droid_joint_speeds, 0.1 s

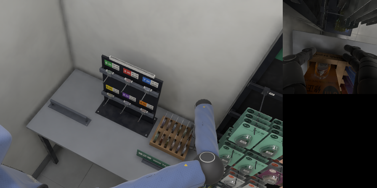R joints 98 47 -126 72 -66 9 -71, 858 -583 37, -1 -10 -100, -99 -12 2, 87, tips 0 -55 177, 15 53 178, -15 54 178. Torso joints 631. Base. Camera 31 -492 1533, 53 20 -82, 45 -89 8

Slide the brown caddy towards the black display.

[0.00, -0.02, 0.03, 0.06, -0.01, -0.03, 0.07, 0.43, 0.000, 0.000, 0.000, 0.000, 0.000, 0.000, 0.000, 0.009, 0.010, 0.000, 0.000, 0.000, 0.00]
